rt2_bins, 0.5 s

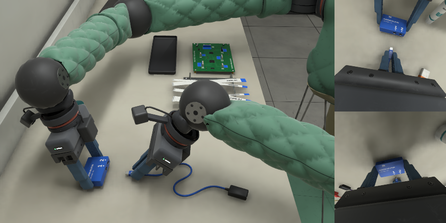R 918 -189 18, -19 22 -96, -75 -66 0, 69. L 851 -122 17, 39 -44 -81, -75 -66 0, 10. Camera 1176 315 560, -55 -59 -59, -73 68 0

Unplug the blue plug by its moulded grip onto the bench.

0 128 128 128 135 136 128 51 128 128 128 128 128 128 191
